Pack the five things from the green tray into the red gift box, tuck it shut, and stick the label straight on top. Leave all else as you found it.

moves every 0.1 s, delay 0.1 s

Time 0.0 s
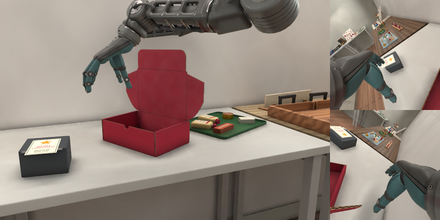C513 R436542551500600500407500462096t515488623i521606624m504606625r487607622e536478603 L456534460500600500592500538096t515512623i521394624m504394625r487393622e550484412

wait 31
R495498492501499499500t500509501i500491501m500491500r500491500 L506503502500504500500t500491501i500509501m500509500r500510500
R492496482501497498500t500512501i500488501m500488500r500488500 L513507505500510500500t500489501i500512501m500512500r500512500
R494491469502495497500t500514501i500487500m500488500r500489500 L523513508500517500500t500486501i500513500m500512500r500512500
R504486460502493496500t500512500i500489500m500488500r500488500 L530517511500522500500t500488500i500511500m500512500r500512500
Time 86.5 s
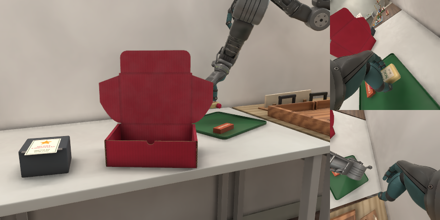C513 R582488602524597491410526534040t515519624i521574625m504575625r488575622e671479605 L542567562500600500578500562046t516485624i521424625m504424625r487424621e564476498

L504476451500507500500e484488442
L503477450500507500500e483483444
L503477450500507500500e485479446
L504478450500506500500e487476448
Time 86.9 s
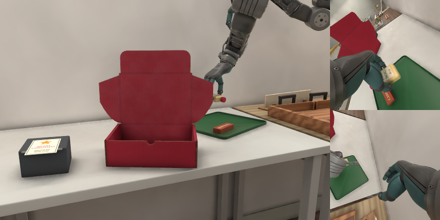C513 R582488602524597490410526534040t515519624i521574625m504575625r488575622e671478605 L544557543500600500584500554046t516485624i521424625m504424625r487424621e558472474

L504478450500507500500e487472451
L504478449500507500500e486467454
L503477449500507500500
L503477450500506500500
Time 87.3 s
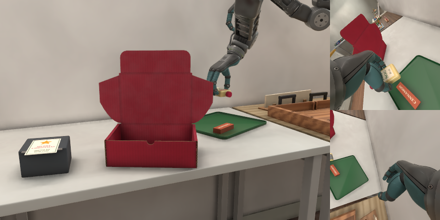C513 R582488602524597490410526534040t515519624i521574625m504575625r488575622e671479605 L546547522500600500589500546046t516485624i521424625m504424625r487424621e553460453

L503478450499507500500
L504478449499507500500
L504477449500507500500
L504477449500507500500
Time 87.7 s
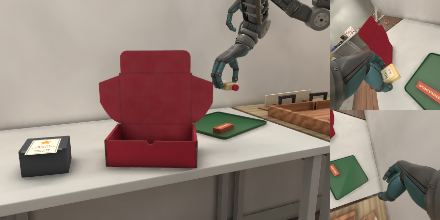C513 R582488602524597490410526534040t515519624i521574625m504575625r488575622e671478605 L548538501500600500593500537046t516485624i521424625m504424625r487424621e548442437

L503478450500507500500
L500480450500507499500
L494484451500507499500
L479498461499508500500
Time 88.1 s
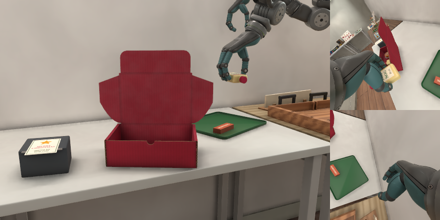C513 R582488602524597490410526534040t515519624i521574625m504575625r488575622e671478605 L549529480500600501596500527046t516485624i521424625m504424625r487424621e542419430

L465514474499508500500
L456524487500508500500
L453528493500507500500
L453529496500507500500
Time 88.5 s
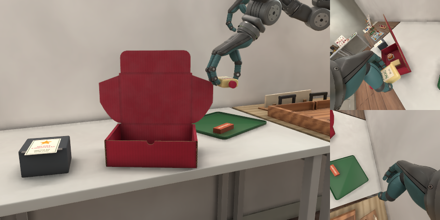C513 R582488602524597491410526534040t515519624i521574625m504575625r488575622e671478605 L537533468501600500599499516046t516485624i521424625m504424625r487424621e538408430

L453529497500507501500
L454529496500507501500
L454529496500507500500
L454529496500507500500
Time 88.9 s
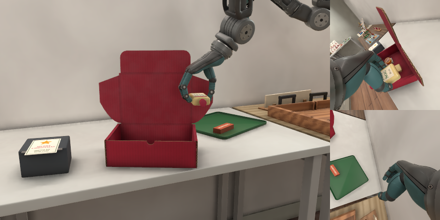C513 R582488602524597491410526534040t515519624i521574625m504575625r488575622e671478605 L518545466500600500600500506046t516485624i521424625m504424625r487424621e539415431

L454529497500506501500
L463533497500505500500
L472535498500504500500e505536513
L484538499
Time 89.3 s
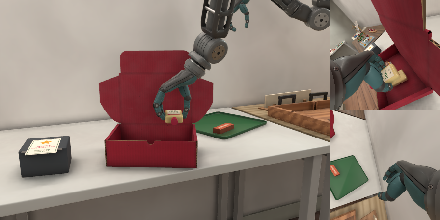C513 R582488602524597491410526534040t515519624i521574625m504575625r488575622e671478605 L500558464501600500600499497046t516485624i521424625m504424625r487424621e541427433

L493538500499501501500
L500534500
L500527500
L499519500
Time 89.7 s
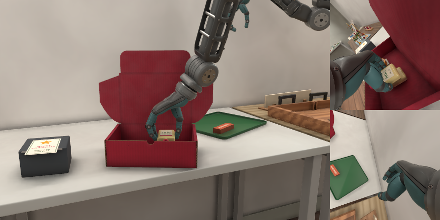C513 R582488602524597491410526534040t515519624i521574625m504575625r488575622e671479605 L496574464501600500600499494046t516485624i521424625m504424625r487424621e545442440

L500515500t499486498i500507499m500505499r501502500
L500508500t499495500i500502500m500502500r500501500
Lt500501500i500499500m500499500r500499500
Lt501503500i500496500m500496500r500496500
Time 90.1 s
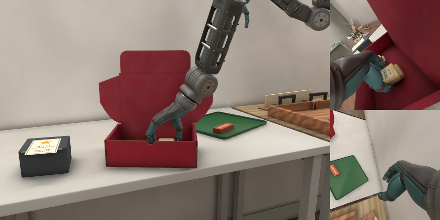C513 R582488602524597491410526534040t515519624i521574625m504575625r488575622e671478605 L495580464500600500600500495047t515486624i521424625m504424625r488424621e548449443

Lt501504500i500494500m500494500r500494500
L501501500501500500500t500505500i500494500m500491501r500493500
Lt499502500m500491501
Lm500497500
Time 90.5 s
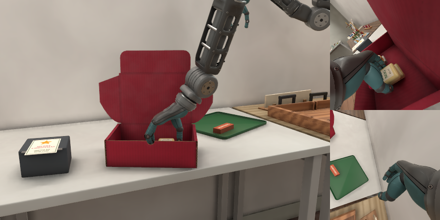C513 R582488602524597491410526534040t515519624i521574625m504575625r488575622e671479605 L495580464500600500600500494057t516490624i521418626m504418625r487418621e548449443

Lm500501500
Lt500499500
Lm500501500
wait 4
L500500499
hold
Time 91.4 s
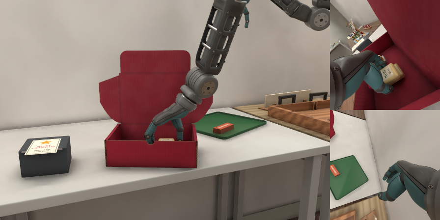C513 R582488602524597491410526534040t515519624i521574625m504575625r488575622e671479605 L496580464500600500600500495059t515490624i521416625m504416626r487416621e549449443

hold
hold
L500491500
L501481499
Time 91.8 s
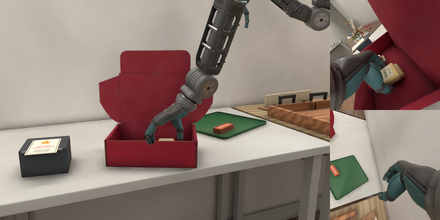C513 R582488602524597491410526534040t515519624i521574625m504575625r488575622e671479605 L496580464500600500600500495059t515490624i521416625m504416626r487416621e549449443

L500471498
L501465500t500499500i500501500m500501500r500501500
L508457500500501500500e484455483
L517453500500503500500
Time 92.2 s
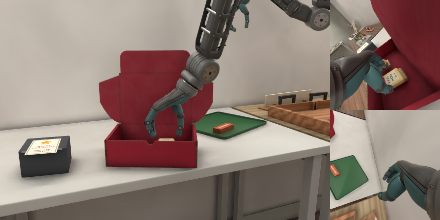C513 R582488602524597491410526534040t515519624i521574625m504575625r488575622e671479605 L496567464500600500600500495059t515490624i521417625m504416626r487416621e545439437

L532458500500505500500
L544467501500507499500
L551472501500507499500
L551473501500508500500
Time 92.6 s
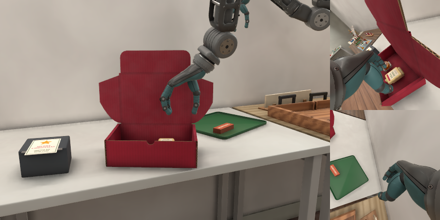C513 R582488602524597490410526534040t515519624i521574625m504575625r488575622e671478605 L510551464500600500599500487058t515490624i521417625m504417626r487417621e540420431

L552473501501508500500
L552474502501508499500
L552474502500508499500
L552473501500507500500
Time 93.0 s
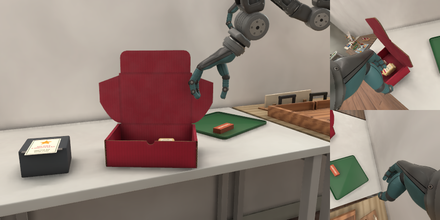C513 R582488602524597490410526534040t515519624i521574625m504575625r488575622e671478605 L531540465500600500597500476058t515490624i521417625m504417626r487417621e539409430

L552473501500507500500
L550475504501508500500
L545485516501510500500
L537497529500510500500
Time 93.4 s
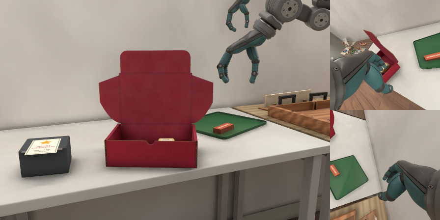C513 R582488602524597491410526534040t515519624i521574625m504575625r488575622e671478605 L552529466500600500594500466058t515490624i521417625m504417626r487417621e538404430

L521513541500509499500
L505524547500509500500
L496530549500508500500
L495530550500508500500
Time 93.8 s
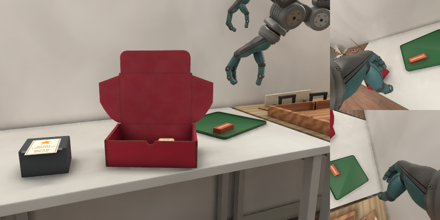C513 R582488602524597491410526534040t515519624i521574625m504575625r488575622e671478605 L559535483500600500588500453058t515490624i521417625m504417626r487417621e542415429

L495530550501508500500
L496530549501508500500e510543514
L495530549500507500500
L495530550500507500500
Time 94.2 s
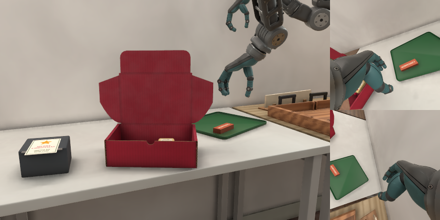C513 R582488602524597491410526534040t515519624i521574625m504575625r488575622e671478605 L557548504500600500583500444058t515490624i521417625m504417626r487417621e547433432

L496530549500507499500
L496530548500508500500
L496534542500507500500
L497537533500505500500
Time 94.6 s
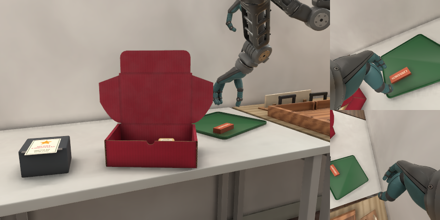C513 R582488602524597491410526534040t515519624i521574625m504575625r488575622e671478605 L554560524500600500576500435058t515490624i521417625m504417626r487417621e551450442

L499532519500503500500e508523523
L499524508e505514515
L499513501
hold
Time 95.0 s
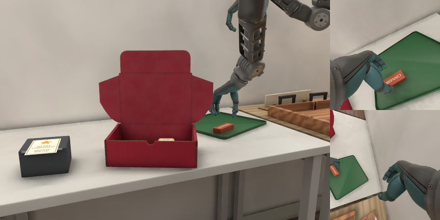C513 R582488602524597491410526534040t515519624i521574625m504575625r488575622e671479605 L554573531500600500574500433058t515490624i521417625m504417626r487417621e555460451

hold
hold
L500507499
L500515500
L500521500
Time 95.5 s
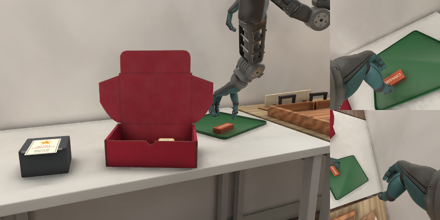C513 R582488602524597491410526534040t515519624i521574625m504575625r488575622e671479605 L554574531500600500574500433058t515490624i521417625m504417626r487417621e555461452

L499523501
L499520500
L500515500
L500508500
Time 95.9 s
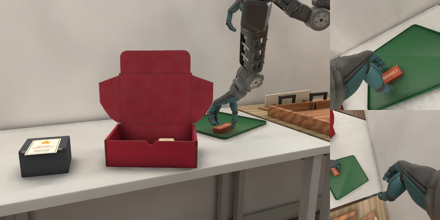C513 R582488602524597491410526534040t515519624i521574625m504575625r488575622e671479605 L554583531500600500574500433058t515490624i521417625m504417626r487417621e559465456

hold
hold
Lt500495500i500505500m500505500r500505500
hold
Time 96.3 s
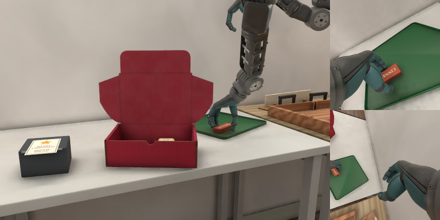C513 R582488602524597491410526534040t515519624i521574625m504575625r488575622e671479605 L554585531500600500574500433057t515490624i521417626m504417626r487417621e560467458

Lt500495500i500505500m500506500r500505500
Lt500496500i500505500m500506500r500505500
Lt499496500i500505500m500506500r500505500
Lt499496500i500506500m500506500r500505500
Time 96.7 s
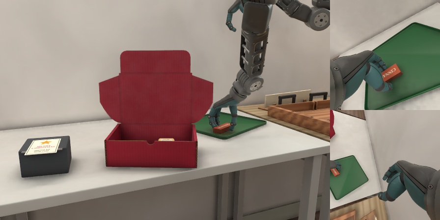C513 R582488602524597491410526534040t515519624i521574625m504575625r488575622e671479605 L554585531500600500574500433044t516483624i521424626m504425626r487424621e560467458

Lt500496500i500506500m500506500r500505500
Lt500496500i500506500m500506500r500505500
Lt500496500i500506500m500506500r500505500
Lt500495500i500506500m500506500r500505500
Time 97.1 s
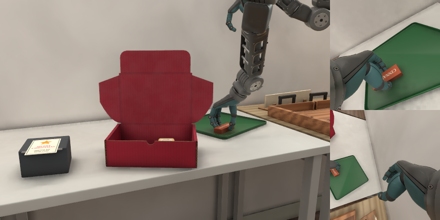C513 R582488602524597491410526534040t515519624i521574625m504575625r488575622e671479605 L554585531500600500574500433032t515479625i521432626m504432626r487430621e560467458

Lt500498499i500501499m500502499r500508500
Lt500493499i500503499
Lt501487497i500505498m500502498r500501500
Lt500484497i500507499m500503499r500501499
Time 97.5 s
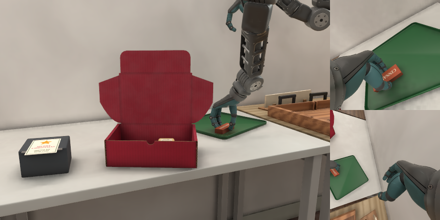C513 R582488602524597491410526534040t515519624i521574625m504575625r488575622e671479605 L554585531500600500574500433031t515479625i521434625m504434625r487436622e560467458

L500499500t500486497i500507498r500502499
L500494500t500486497m500504499
L500487500i499508498r501502499
L500478499
